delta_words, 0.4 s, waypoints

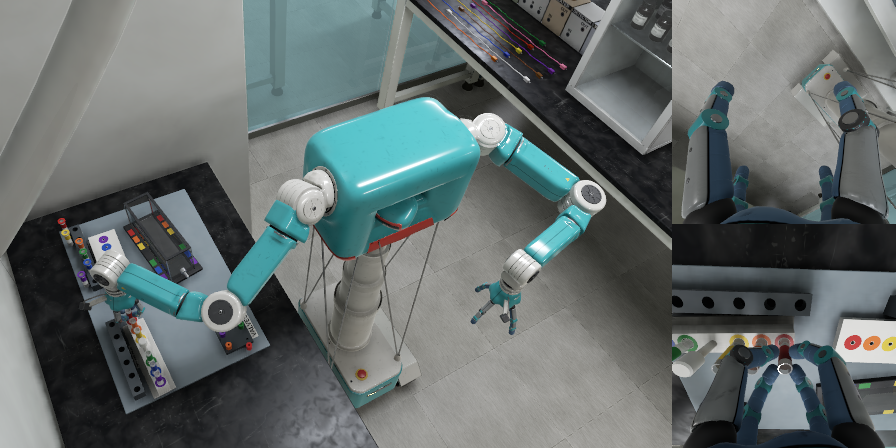R -428 1385 740, 0 100 1, 22 -1 97, 20, tips 0 -16 123, 17 0 123, 0 17 124, -16 0 123. L 562 1331 768, 0 100 0, -87 0 -50, 126, tips 0 73 123, 73 0 123, 0 -73 123, -73 0 123. Base. Camera 1483, 7 79 61, 100 -9 0

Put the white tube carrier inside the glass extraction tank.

R up 7 open 12t500493500i507500500m500506500r493500501 L right 0 B500500500
